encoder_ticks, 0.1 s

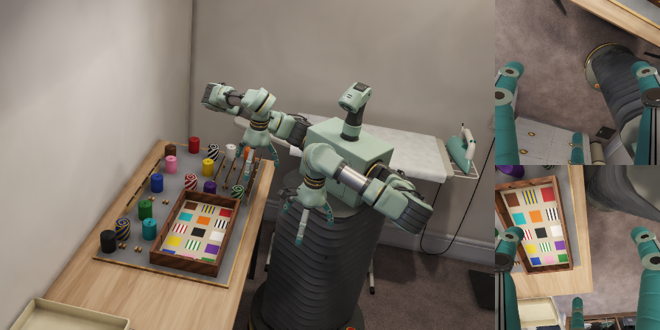R joints 115 35 -73 116 -108 136 128, 358 -141 1148, 0 0 -100, 0 100 0, 142, tips 0 -82 147, 71 41 147, -71 41 147. L joints 117 37 -86 107 -110 129 -63, 422 164 1126, 0 0 -100, 0 -100 0, 142, tips 0 82 147, 71 -41 147, -71 -41 147. Torso joints 322. Base. Camera 1335 791 2014, -60 -59 -54, -74 66 10
3358,2444,1214,3364,820,3598,3504,142,0,-82,147,71,41,147,-71,41,147,3380,2469,1074,3262,800,3520,1332,142,0,82,147,71,-41,147,-71,-41,147,322,0,0,2048

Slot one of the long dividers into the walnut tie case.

3357,2449,1212,3366,819,3598,3500,141,0,-76,147,66,38,147,-66,38,147,3380,2470,1074,3262,800,3520,1332,142,0,82,147,71,-41,147,-71,-41,147,322,0,0,2048
